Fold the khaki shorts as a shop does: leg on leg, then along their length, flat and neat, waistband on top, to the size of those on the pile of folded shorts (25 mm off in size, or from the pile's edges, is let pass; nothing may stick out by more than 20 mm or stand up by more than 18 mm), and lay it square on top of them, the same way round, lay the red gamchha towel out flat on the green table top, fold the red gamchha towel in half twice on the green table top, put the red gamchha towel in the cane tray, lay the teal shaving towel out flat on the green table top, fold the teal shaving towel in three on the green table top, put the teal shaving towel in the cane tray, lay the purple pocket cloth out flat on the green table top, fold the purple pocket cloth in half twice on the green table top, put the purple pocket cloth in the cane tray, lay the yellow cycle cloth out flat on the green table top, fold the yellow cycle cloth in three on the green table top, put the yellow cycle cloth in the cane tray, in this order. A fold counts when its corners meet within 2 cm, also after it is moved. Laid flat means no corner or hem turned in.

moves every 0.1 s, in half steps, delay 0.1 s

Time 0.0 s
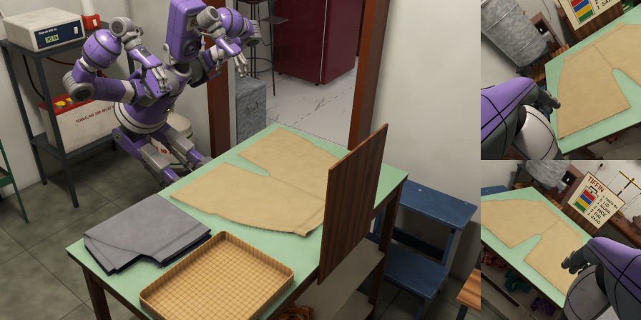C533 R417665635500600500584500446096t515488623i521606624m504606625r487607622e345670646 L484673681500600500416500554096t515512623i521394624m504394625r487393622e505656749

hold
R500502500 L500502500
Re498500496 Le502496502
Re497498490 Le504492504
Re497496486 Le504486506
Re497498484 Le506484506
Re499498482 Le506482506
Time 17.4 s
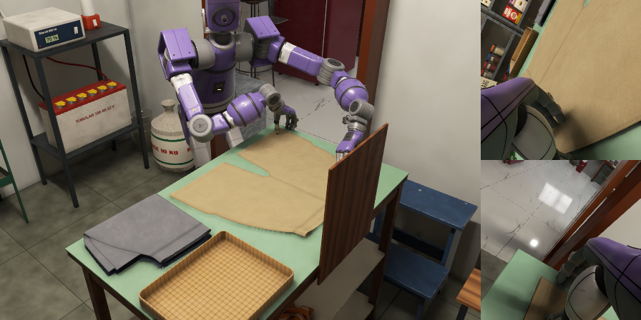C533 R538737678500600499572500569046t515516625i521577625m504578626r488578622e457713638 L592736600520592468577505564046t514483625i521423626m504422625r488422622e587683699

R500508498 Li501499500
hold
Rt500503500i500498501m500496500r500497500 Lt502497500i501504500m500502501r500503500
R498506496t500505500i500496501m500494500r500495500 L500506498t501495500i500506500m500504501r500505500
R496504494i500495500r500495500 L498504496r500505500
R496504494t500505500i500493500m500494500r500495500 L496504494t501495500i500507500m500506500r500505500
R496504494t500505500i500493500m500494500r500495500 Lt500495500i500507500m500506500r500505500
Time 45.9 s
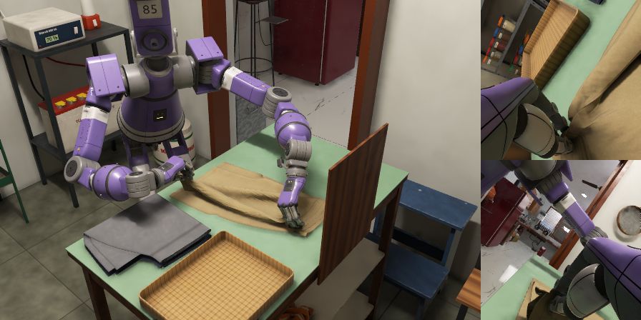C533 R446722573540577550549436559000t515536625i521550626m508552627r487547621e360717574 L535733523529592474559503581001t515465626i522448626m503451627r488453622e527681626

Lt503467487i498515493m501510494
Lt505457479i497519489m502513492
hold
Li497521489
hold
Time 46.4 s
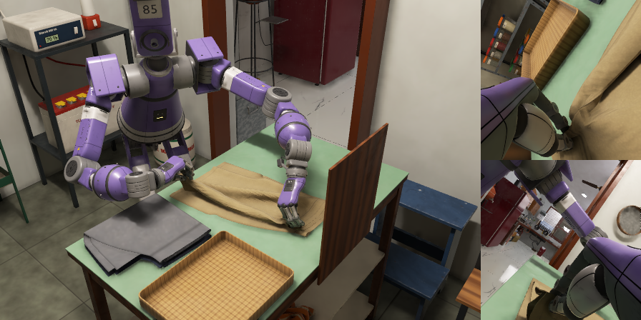C533 R446722573540577550549436559000t515536625i521550626m508552627r487547621e360717574 L535733523530592475559503581000t516460625i522445627m503451626r488453622e527681626

hold
L502496500
L502490500
L504482502
L504478502
L504476502
L504476502
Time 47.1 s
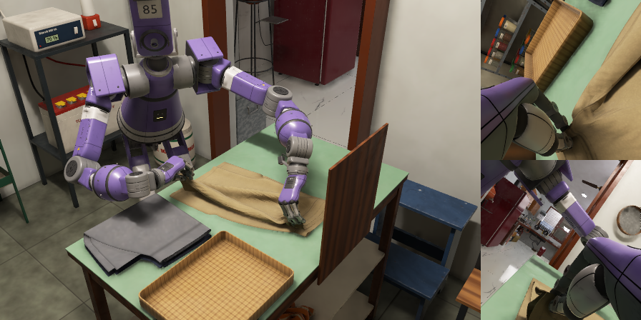C533 R446722573540577550549436559000t515536625i521550626m508552627r487547621e360717574 L535730523530592474559503581000t517460625i522445627m503451626r488453622e528679626

L504480502
L504484502
hold
hold
hold
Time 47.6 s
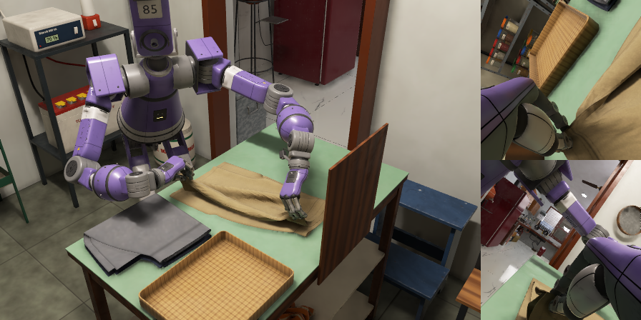C533 R446722573540577550549436559000t515536625i521550626m508552627r487547621e360717574 L536726524530592474559503581000t517460625i522445627m503451626r488453622e528678627

R502488504498500500500 L502494500500498498500
R506476508496502500500e495488490 L506488500
R511460513492502502500 L510478501500496498500
R515452519492502504500 L512474503500496498500e506478504
R517446523490502505500 L514470503500494496500
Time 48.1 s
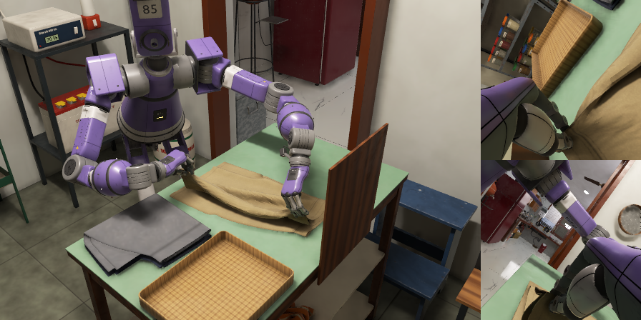C533 R448715576539580546550440562000t515536625i521550626m508552627r487547621e360714571 L538722524532592475557502582000t517460625i522445627m503451626r488453622e529675627

R517448523490502505500 L516470505t503462480
R518448525490504505500 L516472507502496498500
R520450527490504503500 L517470509502494498500
R522452527490502503500 L517470509502494496500
R522454527490502505500 L517470509500494496500
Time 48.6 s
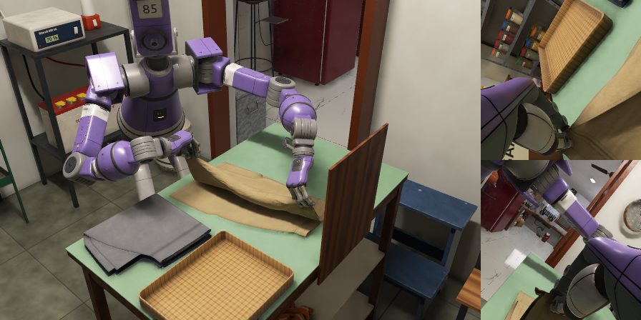C533 R453702582537585537554448566000t515536625i521550626m508552627r487547621e364709566 L542714526535591477553500585000t517460625i522445627m502451627r488453622e530671629

R522452529490504505500 L519472511
R524454531490504503500 L519470513500496498500
R524456533492504502500 L519470515498496498500
R526458533492506502500 L521470515498494498500
R528458534492506502500 L523470519
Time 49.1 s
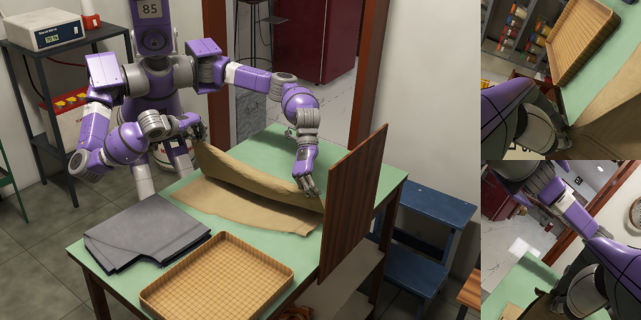C533 R459691590535589528559455568000t515536625i521550626m508551627r487547621e372702561 L547707529538590478550500587000t517460625i522445627m502450627r488453622e533668632

R528460536490506505500 L523472519500496498500
R528462538490504505500 L523474521500496498500
R530464538492504502500 L523476523500494498500
R530470538492504502500 L521480523498496498500
R532472538492504502500 L522480525498496498500
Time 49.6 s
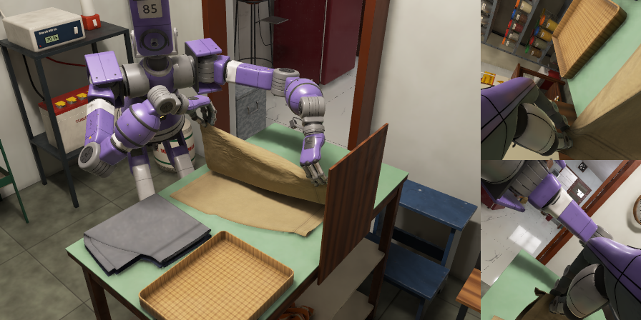C533 R467682599533592520563463568000t515536625i521550626m508551627r487547621e383693557 L553700535540589479546500589000t517460625i522445627m502450627r488453622e535666637

R532474540494504502500 L524482525
R532476540494504502500 L524484527500498498500
R535478542494504502500e548458497 L524486527500498498500
R537478544492504502500e546444495 L524486529
R537482546492504502500e540438496 L524488529500498500500
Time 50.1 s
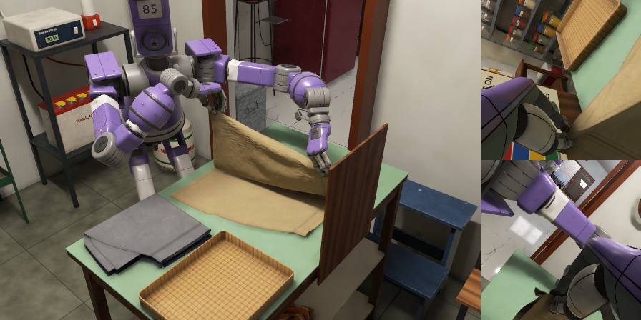C533 R476676609531594513566469568000t515536625i521550626m508551627r487547621e396683556 L559696542541589479544500590000t517460625i522445627m502450627r488453622e537664643

R535484544494504502500e542446501 L526490529
R528488536496502502500 L521494523500498498500e505494522
R522492527 L515496517e505492514
R513496513498500500500 L506496508
hold
